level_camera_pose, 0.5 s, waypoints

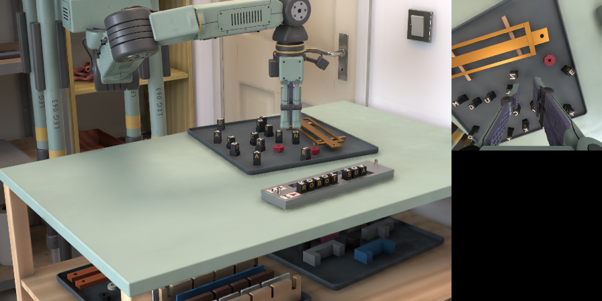R 136 460 1646, 0 100 -1, 0 -1 -100, 23. Base. Camera 534, -1 31 95, 100 2 0
R534615661500600499500499400023 B500500500

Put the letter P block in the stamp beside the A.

R529617671500600500490500400023
